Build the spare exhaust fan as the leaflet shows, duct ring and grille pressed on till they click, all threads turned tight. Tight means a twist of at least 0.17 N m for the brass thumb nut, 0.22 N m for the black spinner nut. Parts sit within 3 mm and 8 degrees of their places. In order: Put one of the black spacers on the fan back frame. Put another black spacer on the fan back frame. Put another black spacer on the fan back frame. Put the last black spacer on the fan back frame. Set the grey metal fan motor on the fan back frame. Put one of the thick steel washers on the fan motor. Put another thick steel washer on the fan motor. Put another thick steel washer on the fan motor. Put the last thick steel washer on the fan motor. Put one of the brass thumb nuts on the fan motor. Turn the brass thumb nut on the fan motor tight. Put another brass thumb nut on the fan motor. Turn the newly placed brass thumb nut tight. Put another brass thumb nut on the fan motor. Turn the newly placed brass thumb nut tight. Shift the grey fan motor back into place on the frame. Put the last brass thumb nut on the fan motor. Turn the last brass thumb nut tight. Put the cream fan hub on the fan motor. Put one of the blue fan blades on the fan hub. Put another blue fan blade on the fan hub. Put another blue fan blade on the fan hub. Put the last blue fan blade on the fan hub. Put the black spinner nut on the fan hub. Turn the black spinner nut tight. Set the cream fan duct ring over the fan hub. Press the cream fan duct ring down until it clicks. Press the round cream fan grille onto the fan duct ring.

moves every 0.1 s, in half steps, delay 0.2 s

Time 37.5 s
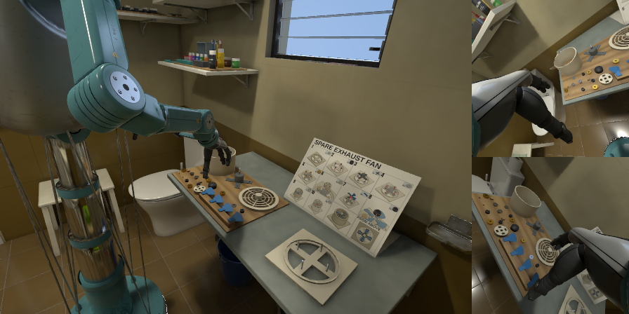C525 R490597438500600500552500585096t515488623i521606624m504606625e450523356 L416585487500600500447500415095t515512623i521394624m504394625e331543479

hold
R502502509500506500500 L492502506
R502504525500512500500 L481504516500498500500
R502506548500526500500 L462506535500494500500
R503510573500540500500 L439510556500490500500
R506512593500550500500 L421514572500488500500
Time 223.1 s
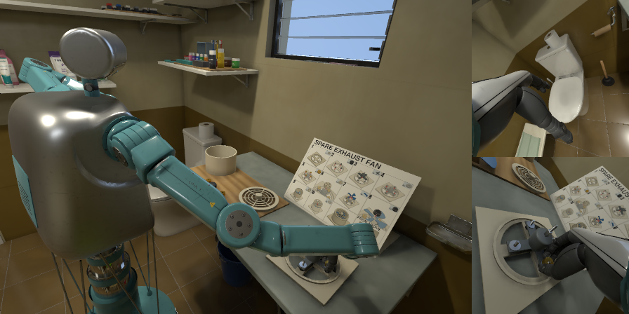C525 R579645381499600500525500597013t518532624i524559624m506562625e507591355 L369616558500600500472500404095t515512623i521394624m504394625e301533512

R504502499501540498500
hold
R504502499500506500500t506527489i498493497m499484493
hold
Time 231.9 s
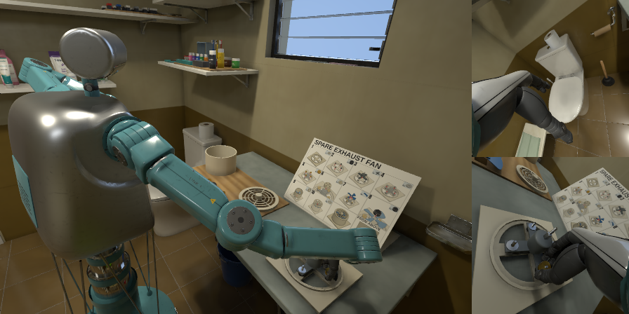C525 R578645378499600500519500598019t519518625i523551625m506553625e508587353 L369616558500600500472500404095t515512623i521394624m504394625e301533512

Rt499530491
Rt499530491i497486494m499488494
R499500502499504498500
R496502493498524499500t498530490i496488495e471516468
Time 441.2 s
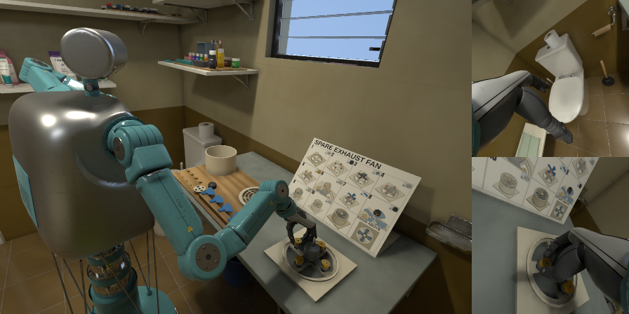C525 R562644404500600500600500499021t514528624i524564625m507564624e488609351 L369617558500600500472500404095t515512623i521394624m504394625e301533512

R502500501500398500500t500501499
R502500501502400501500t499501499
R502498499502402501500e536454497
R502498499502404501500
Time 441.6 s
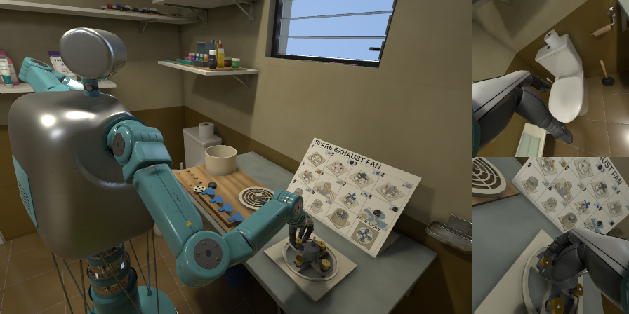C525 R561645404500600499576501565022t515528624i524565625m506565624e490598340 L369616558500600500472500404095t515512623i521394624m504394625e301533512

R502500501502402501500t501499501m500500501
R502500501500398500500t501503500i500499500
R499498502502440501500t501508498i500497499m500497499
R499498502502520501500t501513497i499494499m500494498
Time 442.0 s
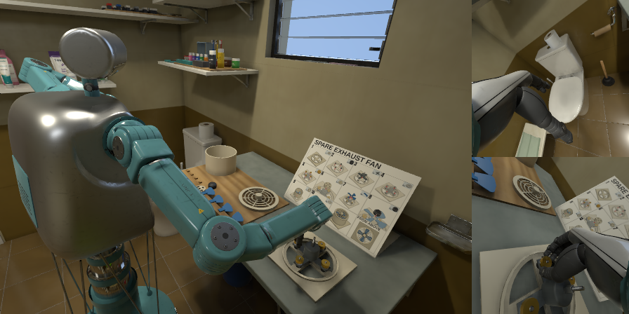C525 R562645404500600499517501599022t515528624i524565625m506565625e499591343 L369616558500600500472500404095t515512623i521394624m504394625e301533512

R498500499500578500500e458498447
R498498501500596500500t502511497i499495499e451506450
R499498502500598500500t503511497i499493498m499496499e451530473
R499498502502600501500t504511497
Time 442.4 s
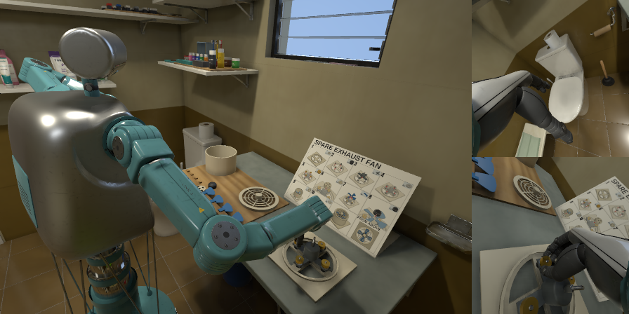C525 R562645404500600499533501594017t513532624i523564625m507562624e499590343 L369616558500600500471500404095t515512623i521394624m504394625e301533512

R499498502502600499500e464552509
R499498502501602498500
R501498502501604498500t503507498i500496499m500498499
R501498502501604498500t500501500i500499500m500499500
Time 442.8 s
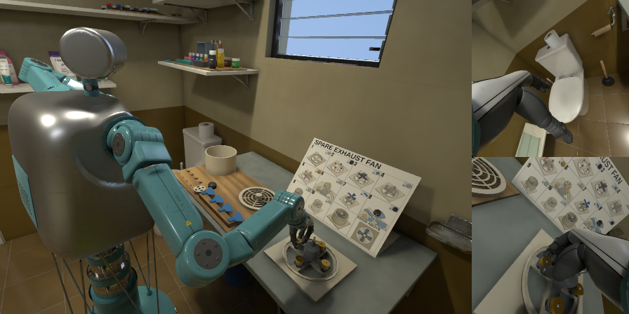C525 R561645404499600500587501550016t513531624i523563625m506561624e490597340 L369616558500600500472500404095t515512623i521394624m504394625e301533512

R501498502501590498500t500499500i500501500m500501500
R501498502501552498500t500499500i500502500m500502500
Rt501499500i500503500m500502500
Ri500501500
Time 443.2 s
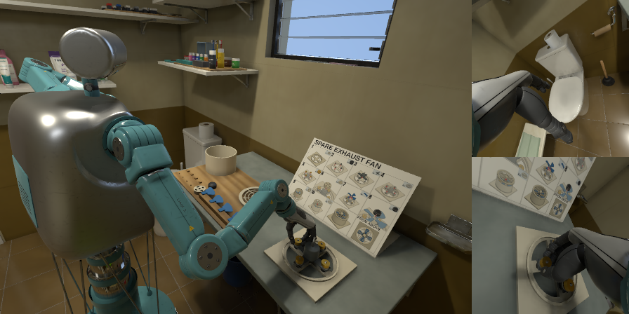C525 R562644404500600501599500486019t512529624i524564625m506562625e489609351 L369616558500600500472500404095t515512623i521394624m504394625e301533512

Rm500501500
R502498501500498500500t502500500m500501500
R502500499500468500500
R501502498500430500500t502501499m500501500
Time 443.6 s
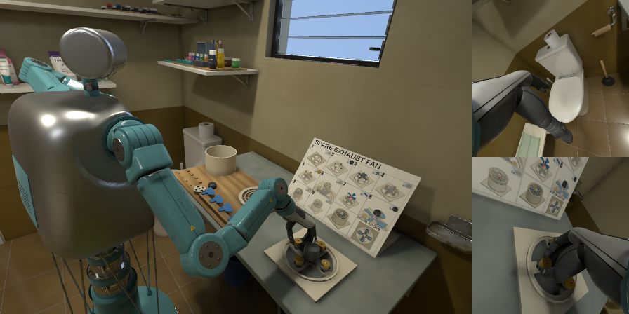C525 R562644404500600500599500484022t512528624i524565625m506564624e490610353 L369616558500600500472500404095t515512623i521394624m504394625e301533512

R498502499500408500500
R500500500500402500500t500502499
R502498501500402500500t499500500
R502498501502402501500e528440474
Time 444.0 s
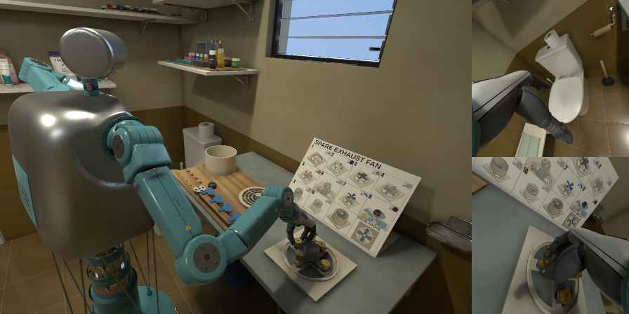C525 R561645404499600500594501533022t514528623i524565625m506565624e489604344 L369616558500600500472500404095t515512623i521394624m504394625e301533512

R502498501502404501500
R502498501502404501500t501499501m501501501
R500498500502404501500t502503501i500497500m501498501
R500498500502406501500
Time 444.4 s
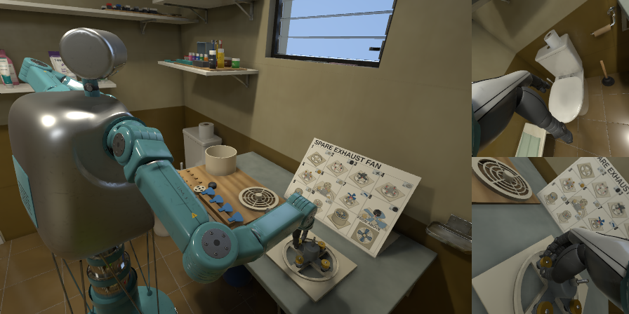C525 R562645404500600499551501586022t513528623i524565625m506565624e494591339 L369616558500600500472500404095t515512623i521394624m504394625e301533512

R500498500502458499500t501502500i500500501m500499500
R502500501500534500500t500506498i499499499m499498498e481500478
R498502499498582499500t501511497i499496499m499496498
R498500501500594500500t502511497e455510459
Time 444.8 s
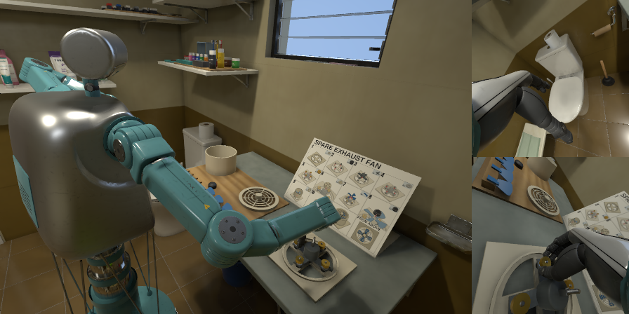C525 R562644404500600500511500599020t515528625i524564626m507563625e502589346 L370617558500600500472500404095t515512623i521394624m504394625e301533512

R499498502500594500500i499495498e455538482
R499500502501598498500t503512497i499494498m500494498
R499500502501600498500t504512497
R502498501501600498500t504511497
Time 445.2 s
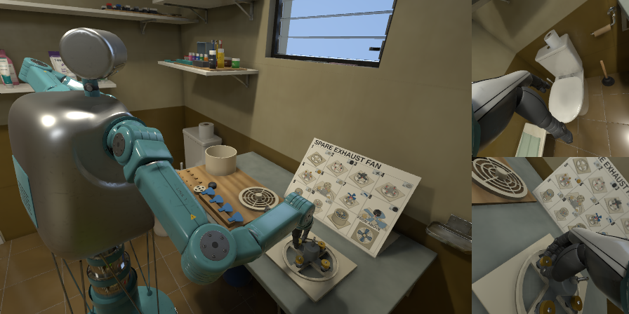C525 R562645404499600499570501572018t513530624i523563625m506563624e494592339 L369617558500600500472500404095t515512623i521394624m504394625e301533512

R502498501501600498500t502505499i500498499m500498499
R502498501501600498500t500499500i500501500m500501500
R502498501499576498500t500499500i500502500
R502498501498536499500t501498500i499502500m500502500
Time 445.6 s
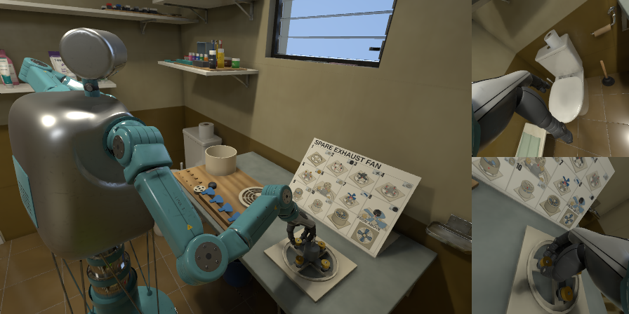C525 R561645404499600501600501508017t512530624i524563625m506563624e489604345 L369616558500600500472500404095t515512623i521394624m504394625e301533512

Rm500502500
Ri500501500
hold
R500500500500492500500i500499500m500501500
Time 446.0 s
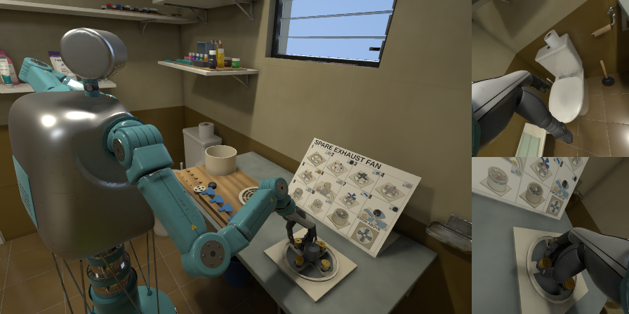C525 R562644404500600500599500484022t512528624i523565625m506564624e491609353 L369616558500600500472500404095t515512623i521394624m504394625e301533512

R500500500500456500500
R500502500500418500500
R501500498500400500500
R500498500502398501500
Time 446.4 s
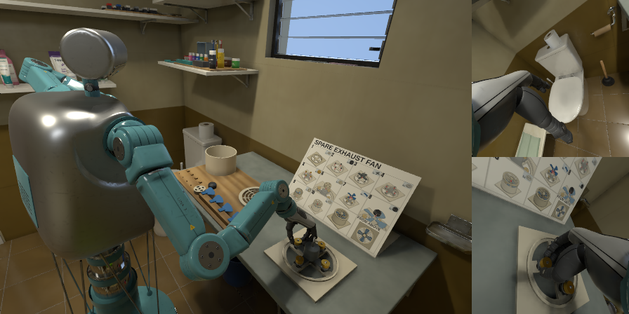C525 R562645404499600500600501505022t513528624i523564625m506565624e490607350 L369617558500600500472500404095t515512623i521394624m504394625e301533512

R499498502502402501500
R502498501502406499500e526450486
R502498501502408501500i500501500
R502500501502408501500t502500501i501501501m500501501
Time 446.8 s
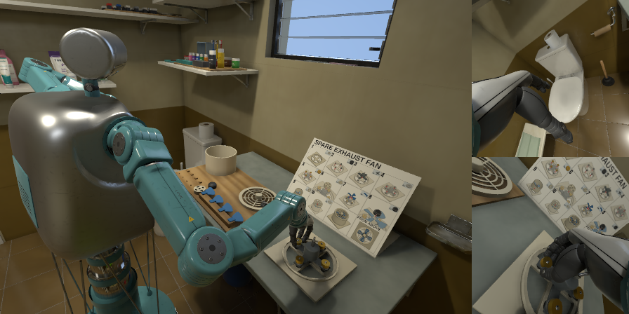C525 R561645404499600499572501569022t513528624i523564625m506565624e492594338 L369616558500600500472500404095t515512623i521394624m504394625e301533512

R502498501502404501500t502504501i501502501m500497501
R500500500502402501500t502500500
R499498502502428499500i500501500m500495500
R499500502500466500500m500495500
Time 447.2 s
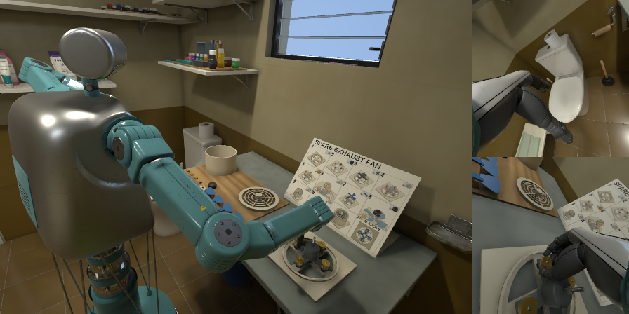C525 R562645404499600500513500599022t515528625i524566626m506564625e500589343 L369616558500600500472500404095t515512623i521394624m504394625e301533512

Rm500495500
Rt500502500i500498500m500499500
Rt501510498i499494499m500496498
Rt501516496i499492498m500493496
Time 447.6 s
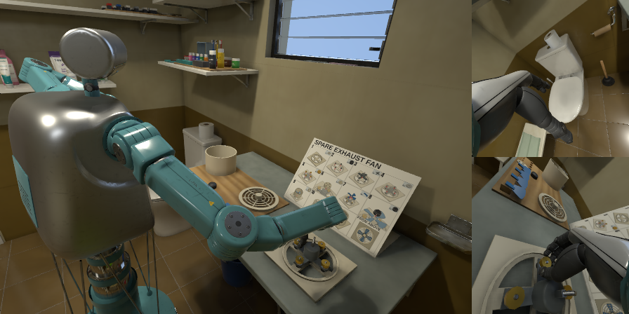C525 R562644404500600500489500599021t515527624i524567626m506560626e505590350 L369616558500600500472500404095t515512623i521394624m504394625e301533512

Rt501512497i499495499m500494497
R500502500500508500500t501515495i499494498m500493496
R498504499500528500500t501517495i499493498m500491496
R498506499500548500500t502518494
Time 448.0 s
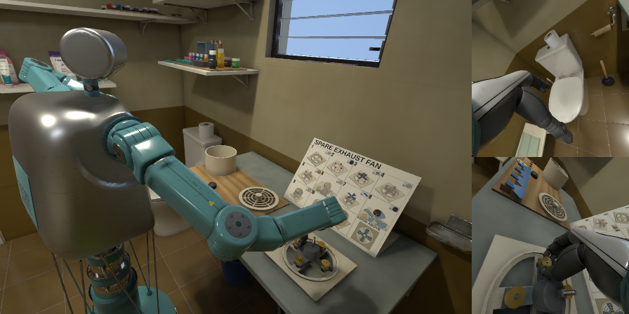C525 R562645404499600500490500599017t515530624i524563625m506560625e505590350 L369616558500600500472500404095t515512623i521394624m504394625e301533512

R500504500500558500500t503520493i499492497m499490495
R500504500500554500500t505523492i498492497m499488495
R500504500501532498500t506525491i498491497m499487494
Ri498491497
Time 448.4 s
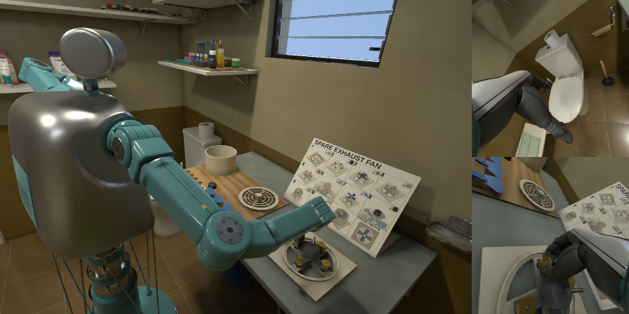C525 R562645404500600500523500597015t512531624i524562624m507560625e501588344 L369616558500600500472500404095t515512623i521394624m504394625e301533512

Rt508525491
Rt508525490m498486494
R500504500501502502500
R500504500499524502500e488504491
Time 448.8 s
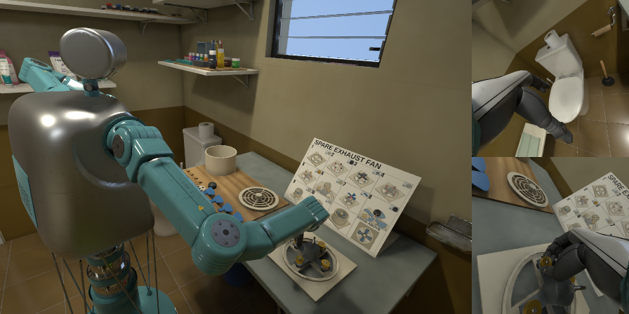C525 R562645404501600500531500595015t512531624i523561624m507560625e499588341 L369616558500600500472500404095t515512623i521394624m504394625e301533512

R500504500500554500500
R500504500500572500500
R499504502500576500500e474520489
R501502502500556500500t509525491
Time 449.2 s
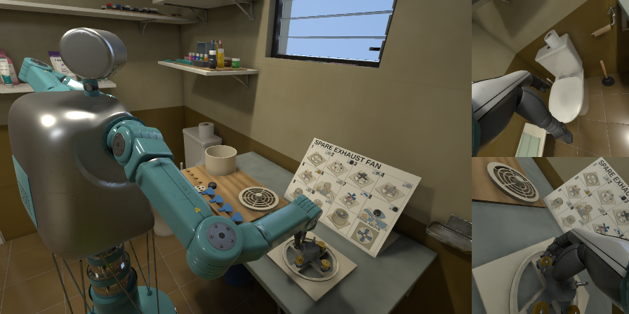C525 R562645404500600500553500585014t512531623i523562624m505560625e497588339 L369616558500600500472500404095t515512623i521394624m504394625e301533512

R502502501502528499500
Rt512525490
hold
hold
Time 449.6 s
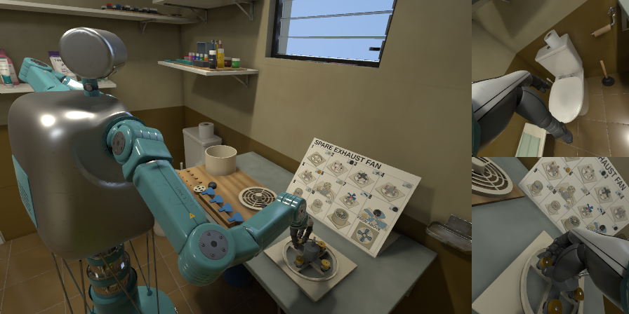C525 R562645404500600501577499564014t511531623i523561624m506560625e493591337 L369616558500600500472500404095t515512623i521394624m504394625e301533512

R499502502499526502500
R499502502499550502500
R499502504500560500500t512525490i498489496m500490494
R499502504500556500500
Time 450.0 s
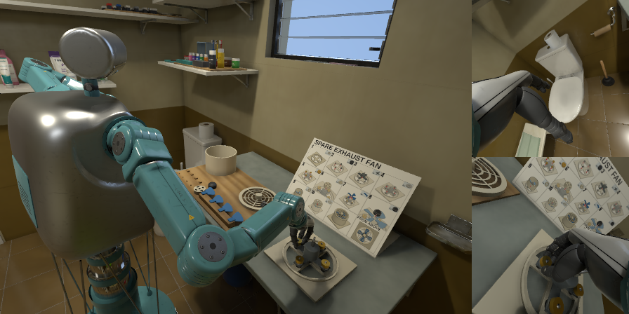C525 R562645404500600500584500554013t511532623i524562625m505557624e492592337 L369616558500600500472500404095t515512623i521394624m504394625e301533512

R499502504500538500500
hold
Rt514524490i497488495m500491496
hold
